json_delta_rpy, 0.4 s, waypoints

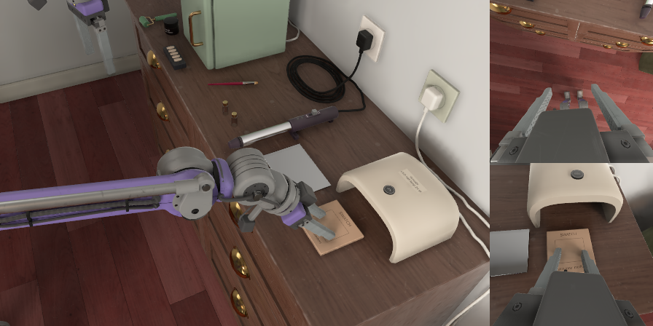R 743 -538 22, 58 -29 -76, -45 -89 0, 40. L 584 -15 196, 0 0 -100, 0 -100 0, 80. Camera 299 -804 735, 45 50 -74, 76 -65 1

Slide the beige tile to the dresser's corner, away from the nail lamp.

{"right": {"position": {"x": 0.4, "y": -0.2, "z": 0.0}, "rotation": {"roll": 0.2, "pitch": 0.4, "yaw": 0.0}}, "left": {"position": {"x": 1.2, "y": -0.9, "z": -0.7}, "rotation": {"roll": 0.1, "pitch": 0.1, "yaw": 0.0}}}
